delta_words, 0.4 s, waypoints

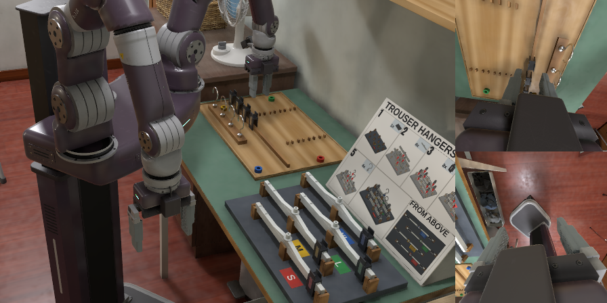R -85 718 827, 0 100 0, -86 0 -52, 94. L 145 782 1605, 1 100 -1, -91 0 -41, 36. Base. Camera 931, 3 53 85, 100 -6 0

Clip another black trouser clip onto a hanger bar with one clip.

R right 4 down 3 near 5 tipaway 0 L right 4 near 4 tipaway 0 B481509500
